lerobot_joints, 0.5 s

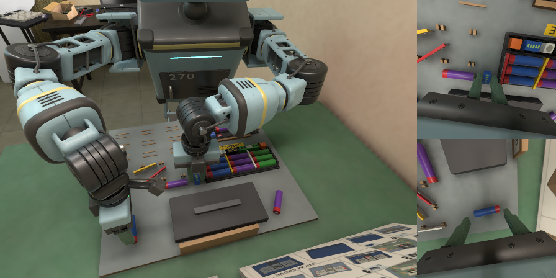R joints 135 26 -109 68 -74 83 -61, 636 -204 58, 0 0 -100, 99 17 0, 75. L joints 125 5 -93 81 94 -88 76, 516 -37 33, 0 0 -100, -1 100 0, 19. Torso joints 341. Base. Camera 879 -70 546, -70 12 -71, 14 99 3
{"right_j1.pos": 135.1, "right_j2.pos": 26.5, "right_j3.pos": -108.8, "right_j4.pos": 68.4, "right_j5.pos": -74.1, "right_j6.pos": 82.7, "right_j7.pos": -60.6, "right_grip.pos": 68, "left_j1.pos": 125.3, "left_j2.pos": 5.2, "left_j3.pos": -93.5, "left_j4.pos": 80.8, "left_j5.pos": 94.0, "left_j6.pos": -87.5, "left_j7.pos": 76.0, "left_grip.pos": 18, "t1.pos": 341.1, "forward.pos": 0.0, "left.pos": 0.0, "turn_left.pos": 0.0}

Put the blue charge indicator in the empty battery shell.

{"right_j1.pos": 135.1, "right_j2.pos": 26.5, "right_j3.pos": -108.8, "right_j4.pos": 68.5, "right_j5.pos": -74.1, "right_j6.pos": 82.7, "right_j7.pos": -60.5, "right_grip.pos": 68, "left_j1.pos": 125.7, "left_j2.pos": 5.2, "left_j3.pos": -93.1, "left_j4.pos": 80.8, "left_j5.pos": 94.3, "left_j6.pos": -88.0, "left_j7.pos": 76.0, "left_grip.pos": 12, "t1.pos": 341.1, "forward.pos": -0.1, "left.pos": -0.2, "turn_left.pos": 0.0}
